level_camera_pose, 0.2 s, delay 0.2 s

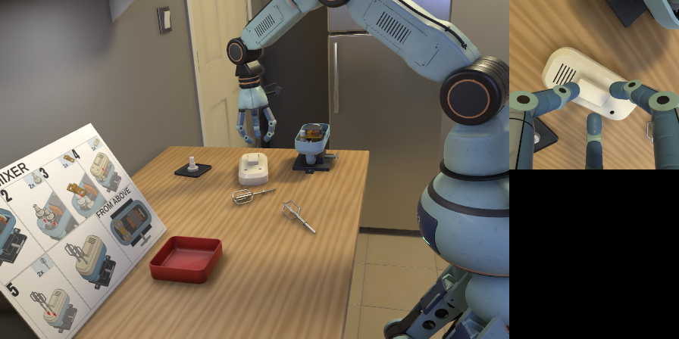R -22 441 1352, 8 100 -2, 3 -3 -100, 38, tips 0 -27 146, 24 14 146, -23 14 146. Base. Camera 550, -3 37 93, 100 7 0
R495610588508600498503497400038t500500500i500500500m500500500 B500500500

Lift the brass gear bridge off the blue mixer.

R510601586533594489512485402013t500507498i491495497m508495497
